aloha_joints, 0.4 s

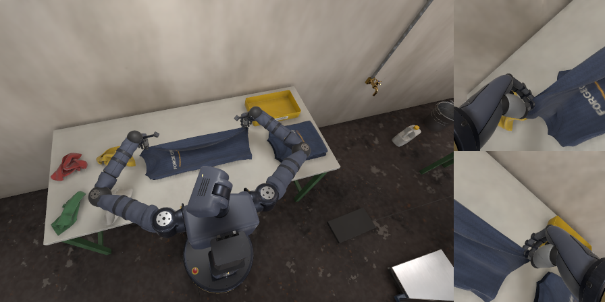R joints 86 58 -79 95 73 -77 37, 587 -307 965, -19 0 -98, 98 2 -19, 0, tips 18 48 121, 25 58 126, 4 56 125, -13 51 122, -28 54 109. L joints 85 58 -78 98 72 -79 41, 577 297 964, -19 -1 -98, -98 -1 19, 0, tips 15 -44 122, 19 -58 125, 4 -57 124, -13 -53 122, -28 -55 109. Torso joints 641. Base. Camera -212 84 2170, 47 -17 -87, -26 -96 5
[1.486, 1.006, -1.355, 1.711, 1.250, -1.370, 0.720, 0.00, 0.015, -0.044, 0.122, 0.019, -0.058, 0.125, 0.004, -0.057, 0.124, -0.013, -0.053, 0.122, -0.028, -0.055, 0.109, 1.506, 1.005, -1.375, 1.655, 1.281, -1.341, 0.639, 0.00, 0.018, 0.048, 0.121, 0.025, 0.058, 0.126, 0.004, 0.056, 0.125, -0.013, 0.051, 0.122, -0.028, 0.054, 0.109, 0.641, 0.000, 0.000, 0.000]

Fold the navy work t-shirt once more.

[1.443, 0.935, -1.385, 1.585, 1.223, -1.310, 0.677, 0.00, 0.020, -0.070, 0.108, 0.020, -0.040, 0.118, 0.004, -0.049, 0.121, -0.013, -0.053, 0.122, -0.028, -0.055, 0.109, 1.452, 0.933, -1.391, 1.529, 1.259, -1.284, 0.592, 0.00, 0.020, 0.072, 0.107, 0.020, 0.039, 0.117, 0.004, 0.049, 0.121, -0.013, 0.051, 0.122, -0.028, 0.054, 0.109, 0.641, 0.000, 0.000, 0.000]
